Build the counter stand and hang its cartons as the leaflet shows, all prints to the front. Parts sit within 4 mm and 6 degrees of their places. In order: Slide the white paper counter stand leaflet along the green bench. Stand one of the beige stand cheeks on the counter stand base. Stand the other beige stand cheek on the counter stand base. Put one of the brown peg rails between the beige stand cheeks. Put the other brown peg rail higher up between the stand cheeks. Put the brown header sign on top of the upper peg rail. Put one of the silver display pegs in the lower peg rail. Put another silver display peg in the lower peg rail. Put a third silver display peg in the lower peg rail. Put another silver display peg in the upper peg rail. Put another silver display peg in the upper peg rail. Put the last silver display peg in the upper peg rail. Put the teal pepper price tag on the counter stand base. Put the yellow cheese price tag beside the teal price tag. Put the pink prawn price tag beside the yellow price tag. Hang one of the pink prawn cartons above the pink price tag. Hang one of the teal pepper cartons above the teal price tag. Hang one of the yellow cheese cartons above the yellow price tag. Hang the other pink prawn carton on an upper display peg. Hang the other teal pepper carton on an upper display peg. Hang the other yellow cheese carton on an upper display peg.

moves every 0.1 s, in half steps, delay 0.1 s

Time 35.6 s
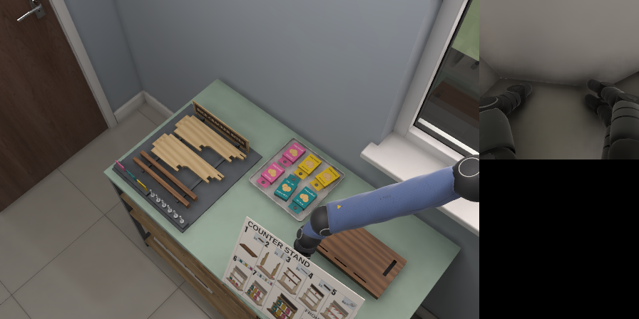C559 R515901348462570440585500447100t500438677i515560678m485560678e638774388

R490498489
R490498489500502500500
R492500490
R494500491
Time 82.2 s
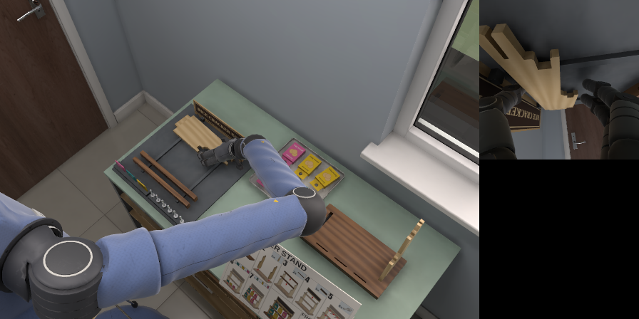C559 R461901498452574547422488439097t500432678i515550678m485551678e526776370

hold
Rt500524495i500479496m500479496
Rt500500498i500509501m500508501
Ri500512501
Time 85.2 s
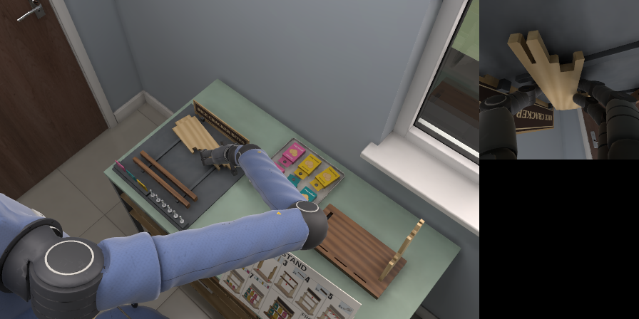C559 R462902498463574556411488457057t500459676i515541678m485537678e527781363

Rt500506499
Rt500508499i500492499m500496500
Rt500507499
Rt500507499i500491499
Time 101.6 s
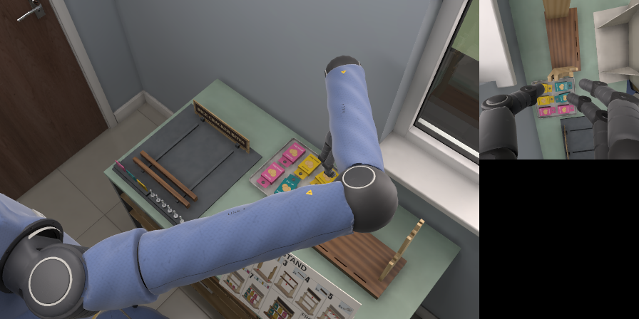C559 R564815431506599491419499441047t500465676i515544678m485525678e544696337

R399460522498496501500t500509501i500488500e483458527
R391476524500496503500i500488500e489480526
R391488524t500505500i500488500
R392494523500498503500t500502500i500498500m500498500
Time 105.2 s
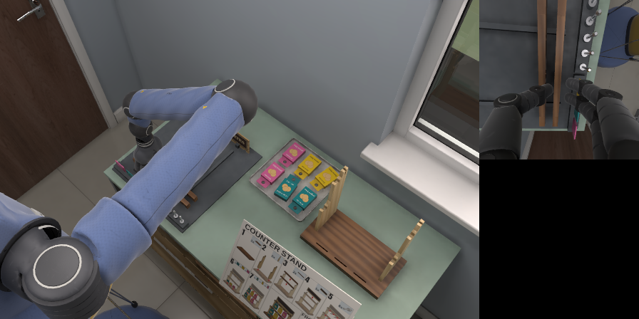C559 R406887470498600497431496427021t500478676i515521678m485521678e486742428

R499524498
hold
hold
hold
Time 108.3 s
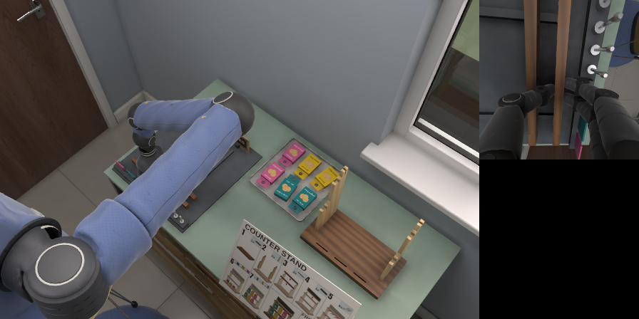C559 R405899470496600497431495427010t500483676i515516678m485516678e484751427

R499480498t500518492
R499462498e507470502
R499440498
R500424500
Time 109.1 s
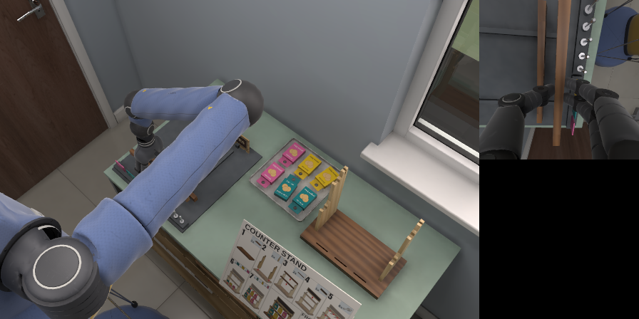C559 R409879467497600498431496428010t500483676i515516678m485516678e491737424

R597474453e578468437
R598478455e578472430
R597484453e577482426
R599478459e572472426
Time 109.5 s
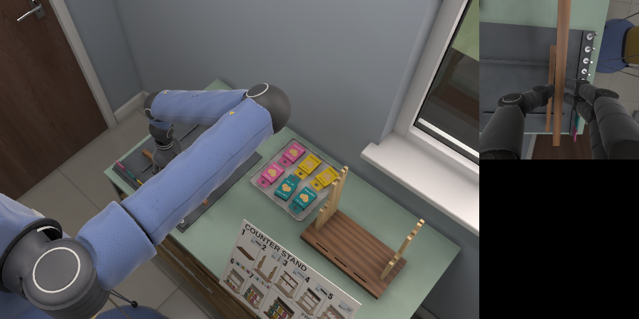C559 R428873457497600498431496427010t500483676i515516678m485516678e507729411

R597486453e570478423
R598480455e565474420
R599478456e561472418
R598484455e559478414
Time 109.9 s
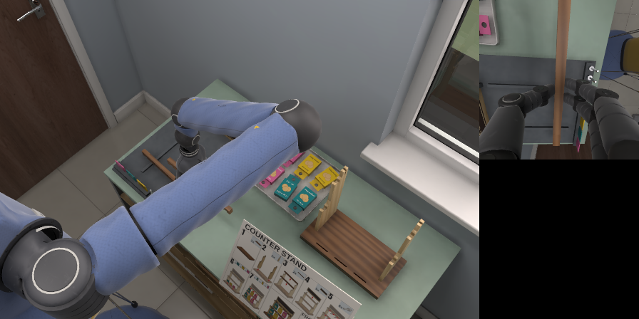C559 R449869448497600498431496427010t500483676i515516678m485516678e522723395

R598482455e560498403
R598480457500502500500e559516394
R599482456
R599484456
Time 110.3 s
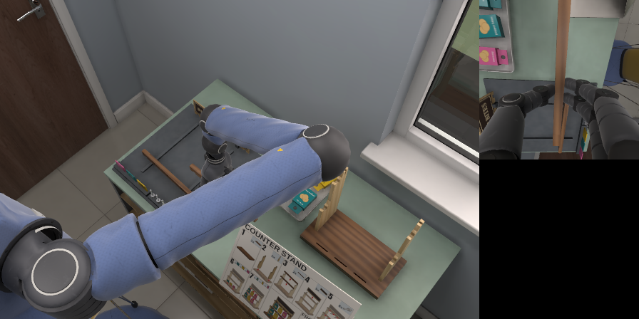C559 R471865438497600498431496428010t500483676i515516678m485516678e535721374

R597482456499500498500
R595482457e534498408
R598480457e532514399
R598482455e527506403
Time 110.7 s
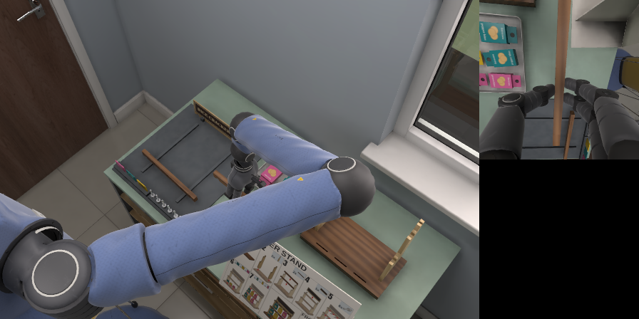C559 R492862429497600498431496428010t500483676i515516678m485516678e543720353

R600482453
R599478459
R597484456
R597480456e509492428
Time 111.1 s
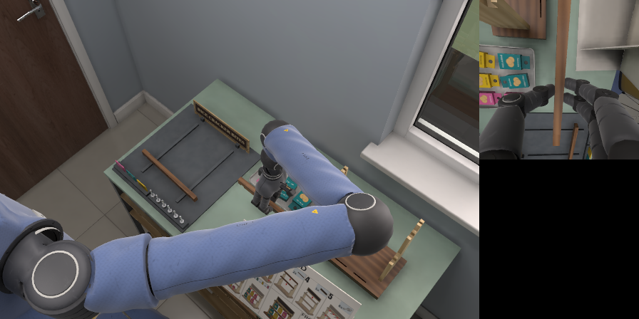C559 R514859419497600497431496428010t500483676i515516678m485516678e548719334

R598480455e507486432
R598480455e505490436
R599480456e503494443
R599482456e502496446
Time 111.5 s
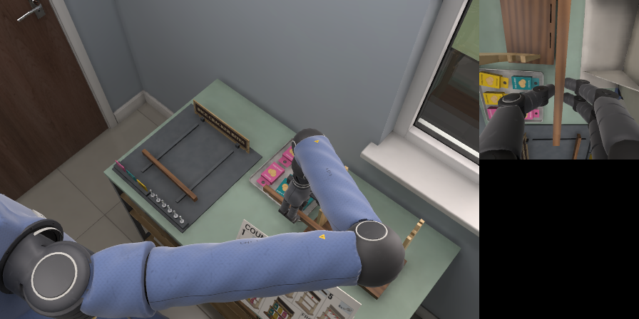C559 R535856409497600497431496428010t500483676i515516678m485516678e549717318

R598480457e501496452
R598478457e500494460
R598482457
R596484461
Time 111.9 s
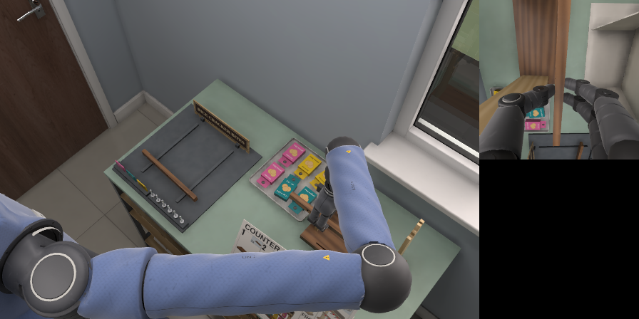C559 R556852400497600497431496428010t500483676i515516678m485516678e549715307

R580498480e501520494
R560516503e501534519
R535528517e504526532
R519526519
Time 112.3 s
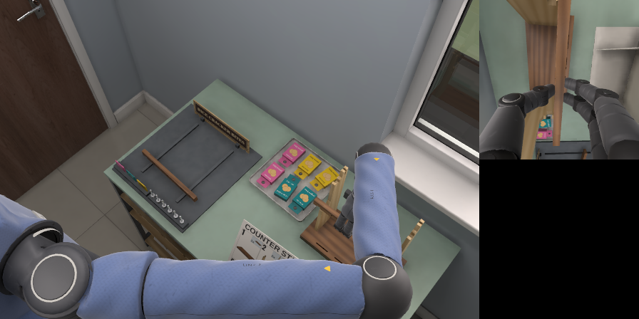C559 R574853395496600497431495428010t500483676i515516678m485516678e549719305

R506512511
hold
R496494498
hold
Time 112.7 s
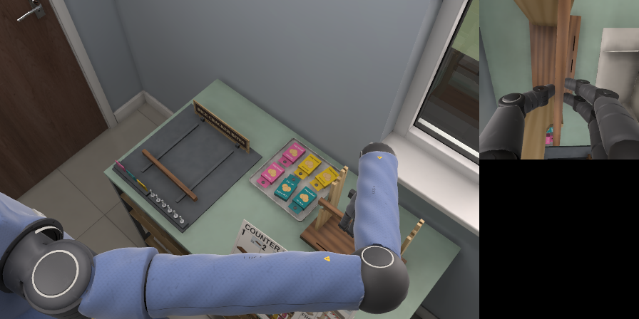C559 R577857397497600496431495428010t500483676i515516678m485516678e549720308

hold
hold
R497496502
hold
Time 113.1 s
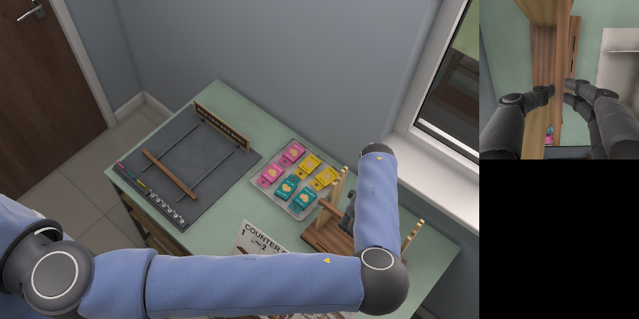C559 R577857397497600497431496428010t500483676i515516678m485516678e549720308

R496494501
hold
hold
hold
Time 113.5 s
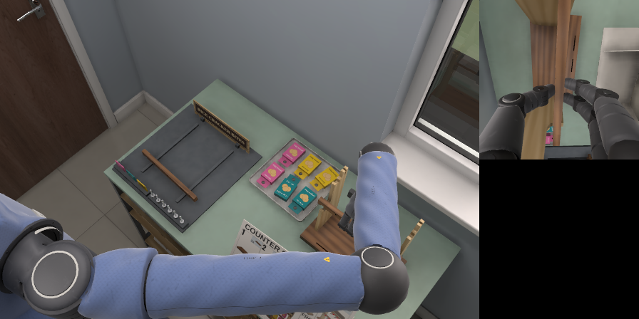C559 R577857398497600497431496428010t500483676i515516678m485516678e549720309

R499498498
R499502496498502501500
R499504496
R500506497498500501500
R499506498498500501500
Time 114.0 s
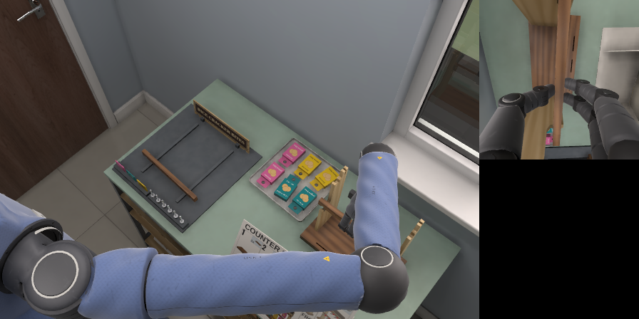C559 R577858397497600496430495429010t500483676i515516678m485516678e549721309

R498508497
R496508498
R496508498
R497506500
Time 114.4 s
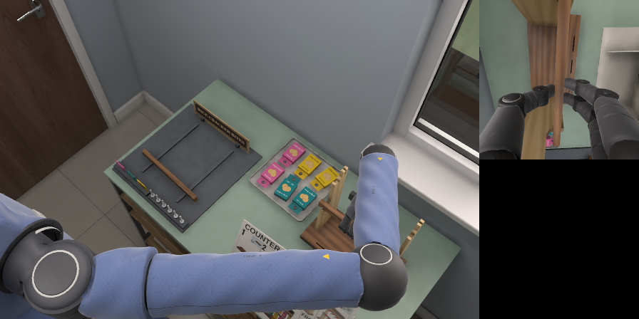C559 R577861397496600495430494429010t500483676i515516678m485516678e549722311

R497506500
R497506500
R497506500
R497506500
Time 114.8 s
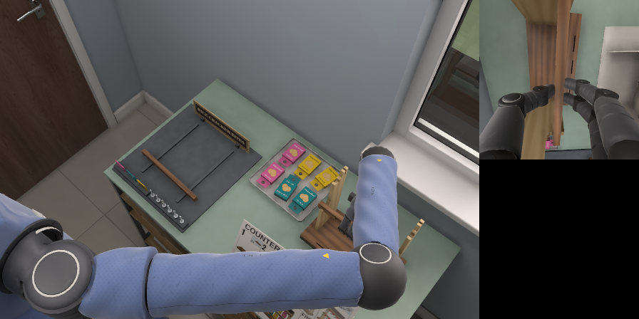C559 R577863397496600495430494429010t500483676i515516678m485516678e549723311

R497508500
R496508498
R496508498
R497504500
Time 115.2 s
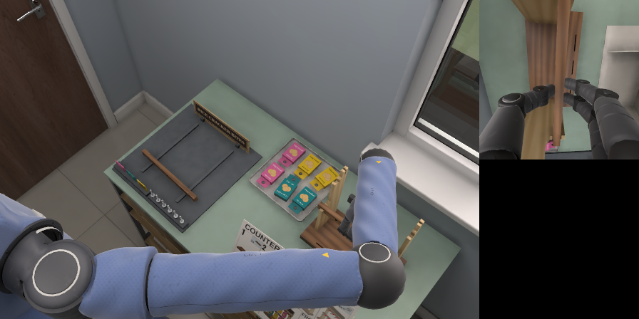C559 R577865397496600495430494429010t500483676i515516678m485516678e549724312

hold
hold
R497496500
hold
hold
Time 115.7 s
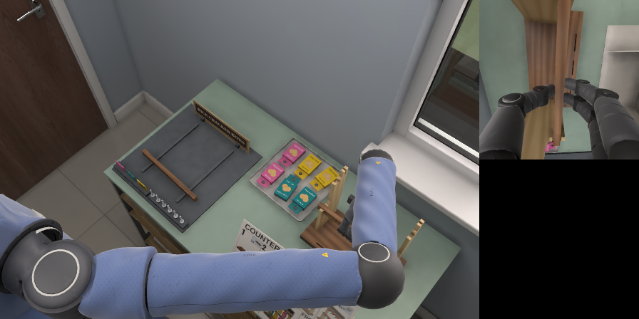C559 R577866397496600495430494429010t500483676i515516678m485516678e549725312

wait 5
Rt500512495i500490496m500489496
R497498500t500504499i500497499m500497499
R497500500t500499500i500501500m500501500
Rt500498500i500502500m500502500
Rt500497500i500503500m500503500
Rt500496500i500504500m500504500
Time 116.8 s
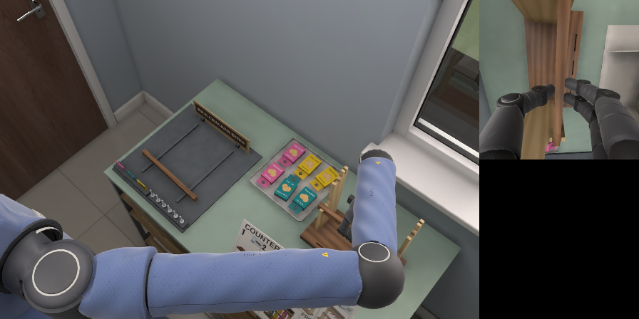C559 R577866397496600495430494429015t500481676i515518678m485518678e549725312

Rt500494500i500505500m500505500
Ri500504500
hold
hold
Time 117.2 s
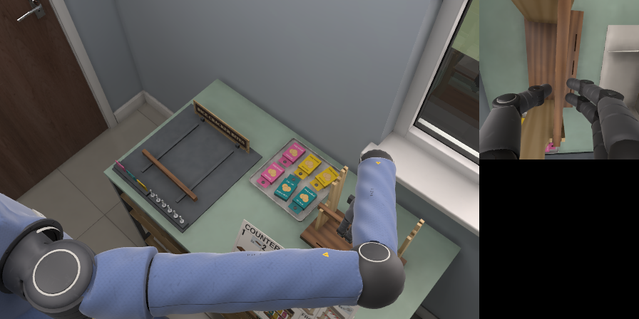C559 R577866397496600495430494429026t500475676i515523678m485523678e549725312

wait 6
R498496497
hold
hold
R496492498t500499500i500501500m500501500
R494476499t500498500i500502500m500502500
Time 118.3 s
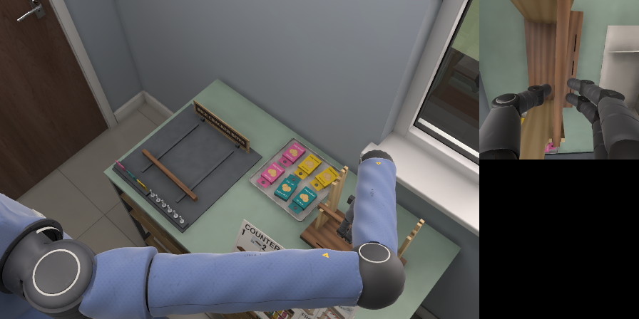C559 R577866397496600495430494429026t500475676i515524678m485524678e549725312

R487458502500498500500
R455452506
R420458510
R398464511
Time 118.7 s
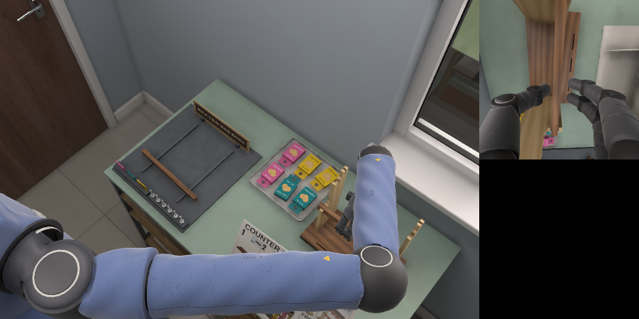C559 R574860397496600496431494428030t500473677i515525678m485525678e549722309

R392470513e498490504
R391474514e498490514
R390476519498502501500
R389482522
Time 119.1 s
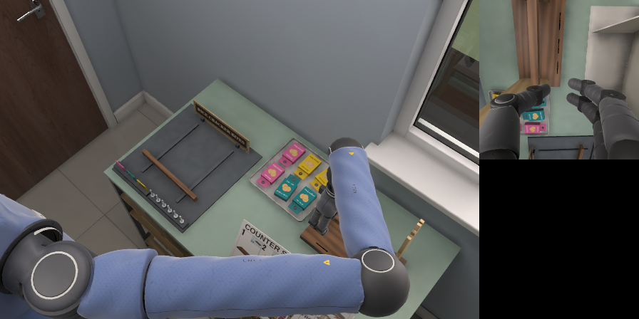C559 R552854401497600496431495428030t500473677i515525678m485526678e549719308

R391484528
R391488531e501498544
R392490533e498500554
R393494537e496500562
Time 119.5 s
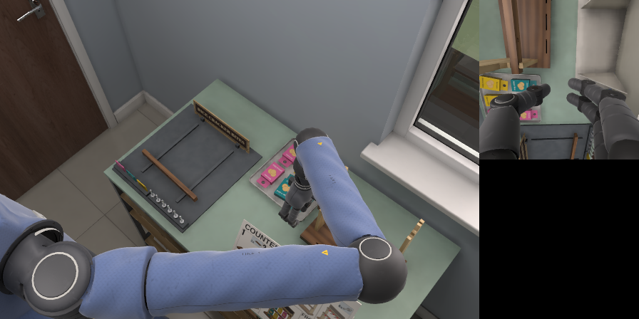C559 R530851406497600495430494429030t500473677i515525678m485526678e549719315

R394498539500500500500
R398498543
R398506543
R397508546e486510582
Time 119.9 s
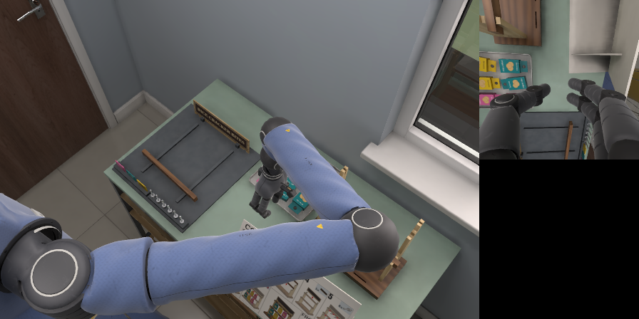C559 R508851415497600495430495429030t500473677i515525678m485526678e548720330

R399510548e481510589
R403514550e479518590
R404518551e473524592
R405524553e467528594
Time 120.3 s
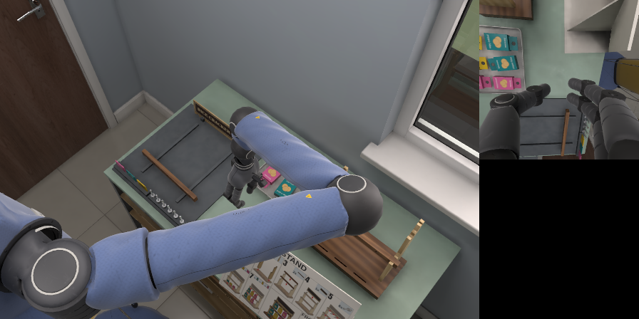C559 R488853426497600495430494429030t500473677i515525678m485526678e544722350

R406524555503502500500e463528592
R410528557e459532590
R411530558e457534587
R411530558e449536590
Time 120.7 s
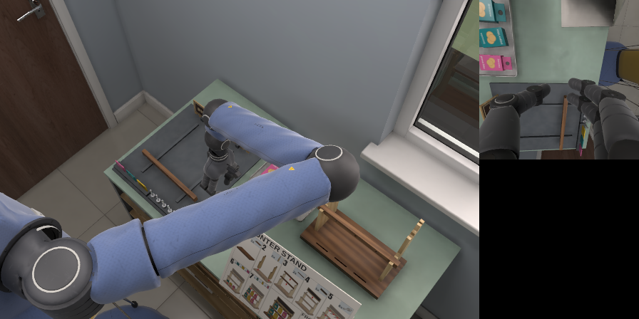C559 R469859438497600496429495429030t500473677i515525678m485526678e536727370

R411530558e445534588
R410532557502500499500
R411532558
R411532558
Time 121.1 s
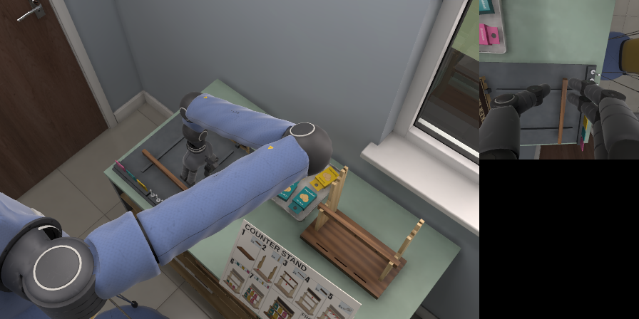C559 R451866451497600496429495429030t500473677i515525678m485526678e525734390

R413532557
R411532558e431534571
R413534557e427532569
R418536554e428536561
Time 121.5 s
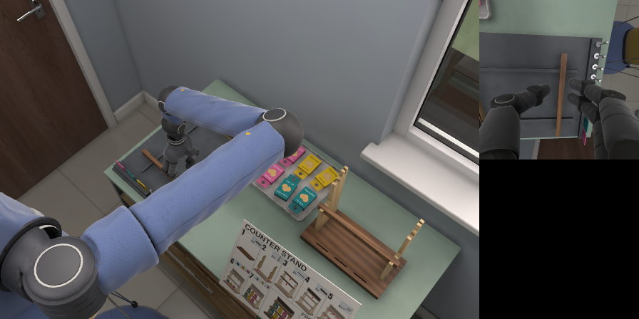C559 R433874464497600496429495429030t500473677i515525678m485526678e510742407

R427542546503502500500e436542548
R449552533e449544533
R471556519
R488552507
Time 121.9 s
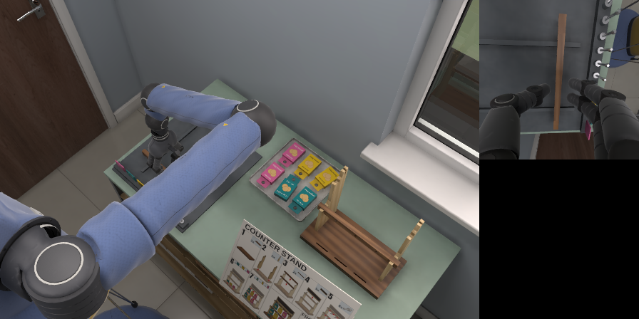C559 R418884474497600496429495430030t500473677i515525678m485526678e496750418

R496540501
R498522497
R499506498502500499500
hold
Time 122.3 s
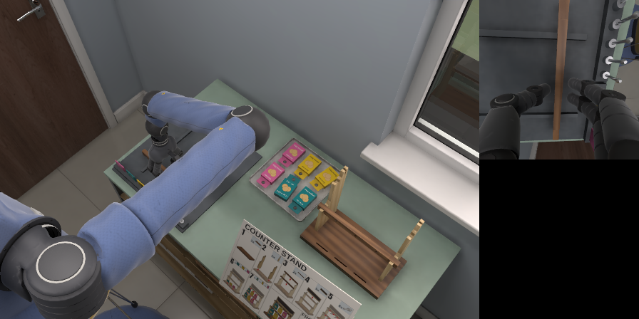C559 R417893475497600496429495430030t500473677i515525678m485526678e493756419

R497498500
hold
hold
hold
R499498498
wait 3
R497512502
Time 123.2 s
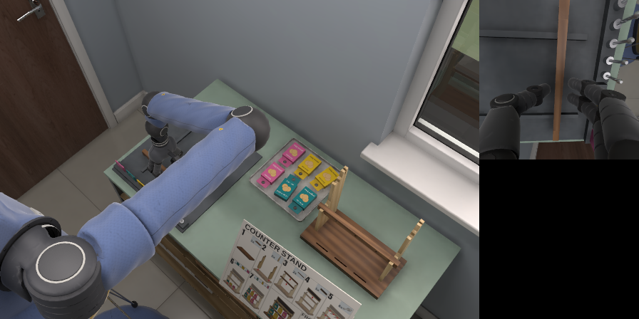C559 R417893475497600497429496430030t500473677i515525678m485526678e493756419

R495524504
R496530501
R496524501
R497514500
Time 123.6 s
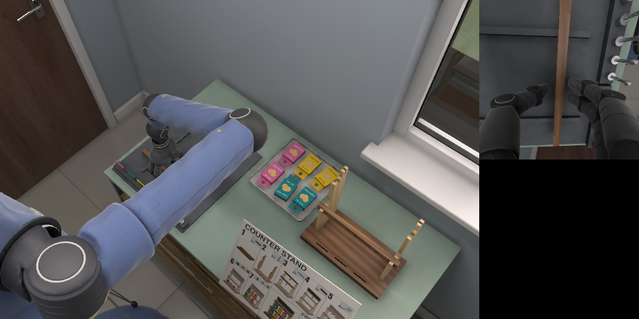C559 R417897475497600497429496430030t500473677i515525678m485526678e492759419

hold
hold
hold
Rt500505500i500495500m500495500
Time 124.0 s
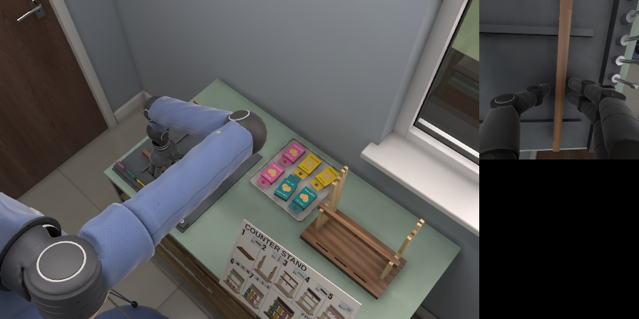C559 R417899475497600497429496430030t500473677i515525678m485526678e491760419

hold
Rt500505500i500495500m500495500
Rt500505500i500495500m500494500
Rt500505500i500495500m500495500
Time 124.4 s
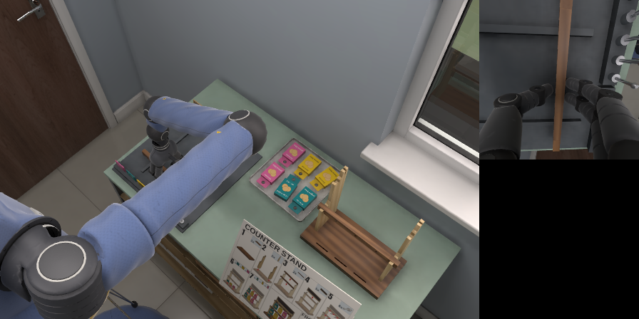C559 R417899475497600497429496430020t500478676i515520678m485520678e491760419

Rt500505500i500495500m500494500
Rt500505500i500495500m500498500
Rt500506498i500495498m500494498
Rt500513494i500490496m500489495
Rt500517492i500487494m500486494
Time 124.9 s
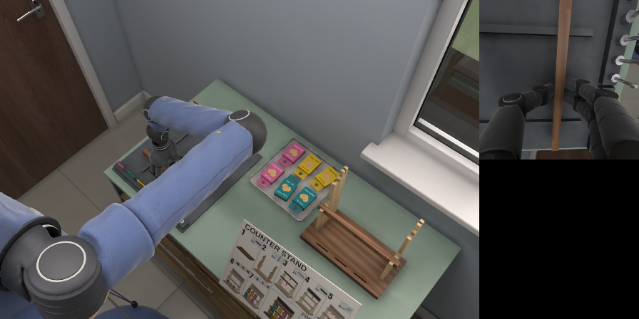C559 R417899475497600497429496430012t500482677i515517679m485517679e491760419

hold
Rt500518492i500485494m500485494
Rm500484494
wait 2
R497480500
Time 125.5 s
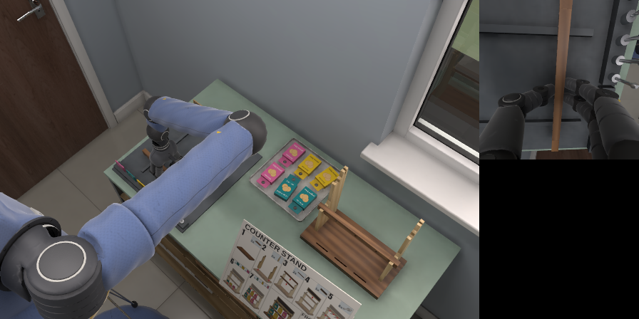C559 R417899475497600497429496430010t500483676i515516678m485516678e491760419

R497460500
R500436500
R505422496e522448499
R531420485
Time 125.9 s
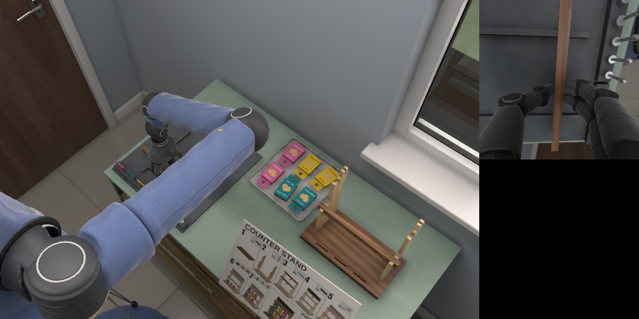C559 R417892475497600497429496430010t500483676i515516678m485516678e493756419

R559428472
R583442461
R592456456
R595462457498498501500e575464430
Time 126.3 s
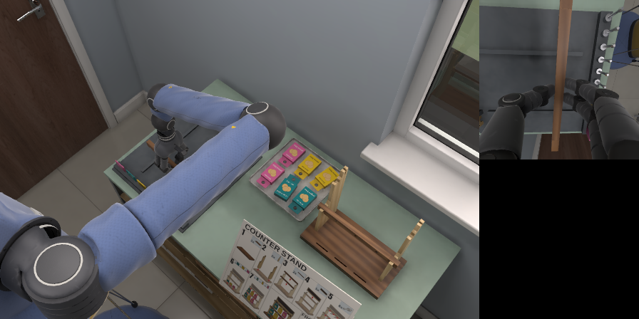C559 R428877470497600498429496430010t500483676i515516678m485516678e505745411

R595462457e567460433
R593460458
R593460454
R594460455
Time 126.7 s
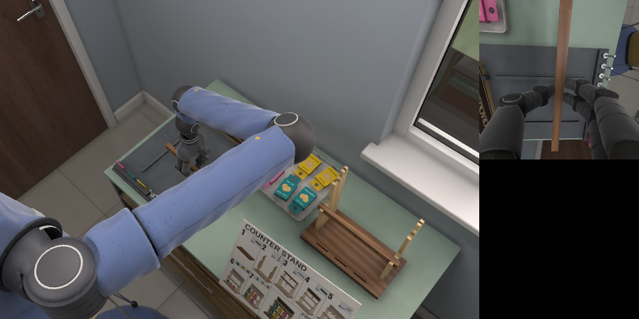C559 R448870461497600497429496429010t500483676i515516678m485516678e520737396

R594462455e555466420
R595462457e549466421
R595460457e546464418
R594462455e544470418
